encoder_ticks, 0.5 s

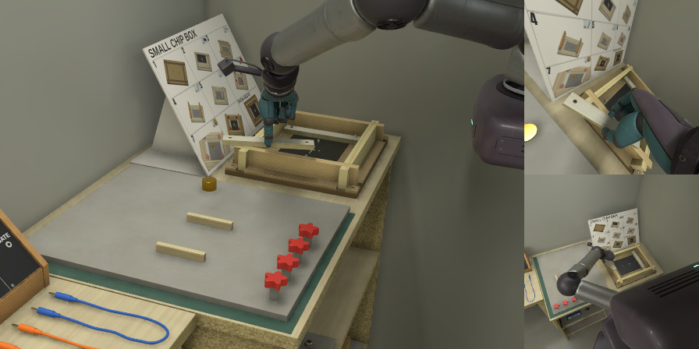R joints -48 77 -63 99 50 32 49, 558 -65 106, 0 0 -100, 31 -95 0, 13, tips 15 26 124, 15 64 125, 7 45 63, -10 42 56, -22 42 51. Torso joints 844. Base. Camera 134 1230 630, 29 -87 -41, -94 -34 4
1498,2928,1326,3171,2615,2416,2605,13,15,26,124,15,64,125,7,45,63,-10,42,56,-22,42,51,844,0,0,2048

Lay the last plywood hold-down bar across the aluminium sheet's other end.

1594,2989,1335,3186,2644,2440,2693,0,16,39,120,17,52,122,7,45,63,-10,42,57,-21,41,52,844,0,0,2048
